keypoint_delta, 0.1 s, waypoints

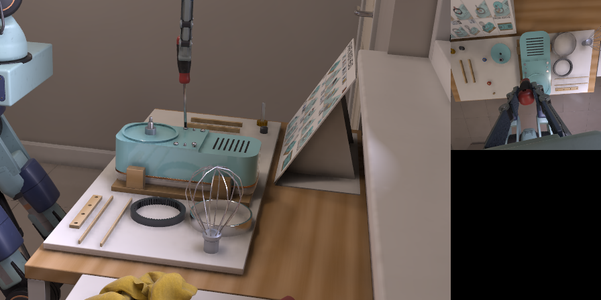R -62 344 1495, 0 100 1, 3 1 -100, 31. Base. Camera 1366, 2 35 93, 100 -6 0

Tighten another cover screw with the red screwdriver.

R500504501501500488499500506 B500500500
